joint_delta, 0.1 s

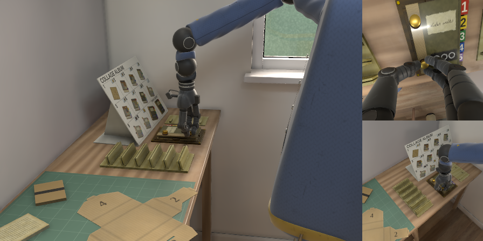R joints 110 54 -128 107 -68 1 -136, 712 -432 45, 2 -7 -100, 11 -99 7, 6, tips 0 -15 175, 15 14 177, -15 13 177. Torso joints 673. Base. Camera -86 861 654, 51 -79 -35, -85 -53 -2

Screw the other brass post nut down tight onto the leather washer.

R492499512494489505592494t500525487i500480491m500480491 B500500500
